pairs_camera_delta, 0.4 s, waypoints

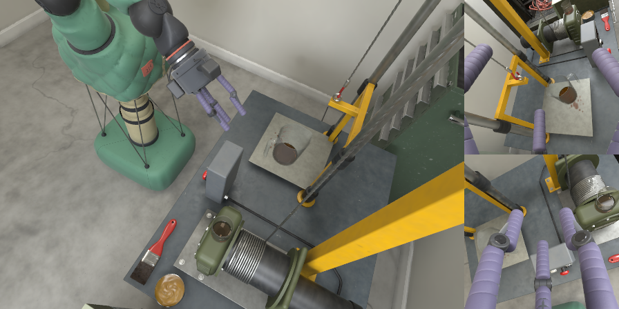R -4 -80 581, 59 72 37, -41 66 -63, 43. L 200 -510 782, -18 94 -28, -98 -16 7, 102. Camera 964, 11 -51 -85

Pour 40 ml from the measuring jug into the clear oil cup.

R: position x=+74 y=-8 z=+81 rotation rx=-2.1 ry=-6.2 rz=+5.8 | L: position x=+0 y=+0 z=+0 rotation rx=-0.1 ry=+0.1 rz=+0.0
